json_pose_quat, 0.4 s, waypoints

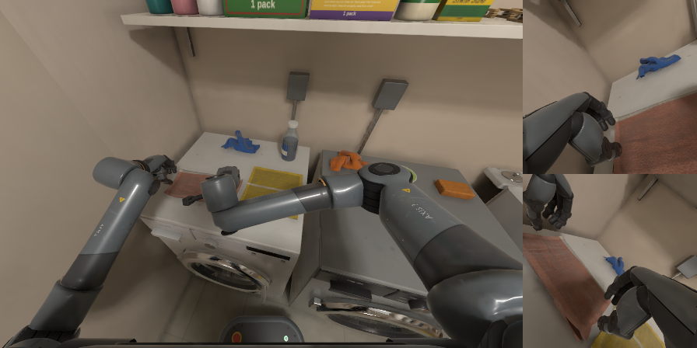R 520 114 925, 23 -5 -97, 97 11 22, 30, tips 17 23 124, 26 70 125, 6 70 124, -15 70 121. L 580 340 926, 23 -7 -97, -97 -11 -22, 31, tips 17 -23 123, 26 -70 125, 6 -70 124, -15 -70 121. Base. Head 0 46. Camera 131 1 1400, 70 0 -72, 0 -100 0
{"right": {"position": [0.520, 0.114, 0.925], "rotation": [0.101, 0.666, 0.737, 0.059], "gripper": 0.030, "thumb": [0.017, 0.023, 0.124], "index": [0.026, 0.070, 0.125], "middle": [0.006, 0.070, 0.124], "ring": [-0.015, 0.070, 0.121]}, "left": {"position": [0.580, 0.340, 0.926], "rotation": [0.053, -0.738, 0.664, -0.108], "gripper": 0.031, "thumb": [0.017, -0.023, 0.123], "index": [0.026, -0.070, 0.125], "middle": [0.006, -0.070, 0.124], "ring": [-0.015, -0.070, 0.121]}, "base": [0.000, 0.000, 0.000], "head": [-0.001, 0.801]}

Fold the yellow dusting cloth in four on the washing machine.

{"right": {"position": [0.521, 0.102, 0.944], "rotation": [0.063, 0.668, 0.740, 0.035], "gripper": 0.031, "index": [0.025, 0.071, 0.125], "middle": [0.006, 0.071, 0.124], "ring": [-0.014, 0.070, 0.121]}, "left": {"position": [0.582, 0.337, 0.945], "rotation": [0.031, -0.739, 0.670, -0.064], "index": [0.025, -0.071, 0.124], "middle": [0.006, -0.071, 0.124], "ring": [-0.014, -0.071, 0.121]}, "base": [0.000, 0.000, -0.001]}
